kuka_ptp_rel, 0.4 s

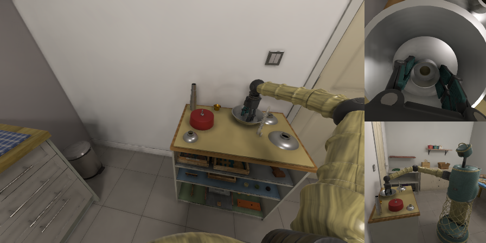R joints 112 70 53 69 102 77 -85, 735 -792 30, 0 0 -100, -99 17 0, 59. Torso joints 568. Base. Camera 132 -56 631, 74 -28 -61, -36 -93 -2

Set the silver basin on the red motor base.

PTP_REL {A1 1.96, A2 -0.13, A3 2.45, A4 3.87, A5 -1.84, A6 3.49, A7 4.46}
GRIP(49.9)
